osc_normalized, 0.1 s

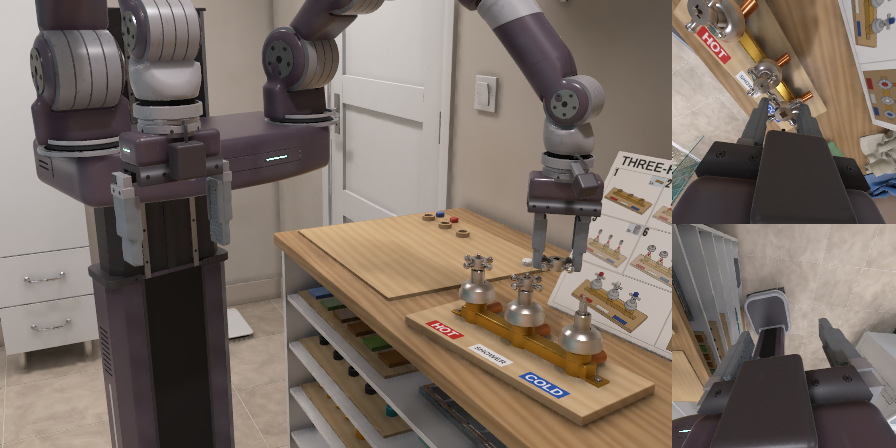R 359 -207 260, 0 0 -100, 0 -100 0, 94. L 514 298 163, -2 1 -100, 80 60 -1, 42. Base. Camera 1013 -526 491, -74 61 -29, 64 77 -1

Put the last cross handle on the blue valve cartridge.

[0.000, 0.000, 0.000, 0.000, 0.000, 0.000, -1.00, 0.080, -0.033, 0.001, 0.006, -0.001, 0.016, 0.30, 0.000, 0.000, 0.000]
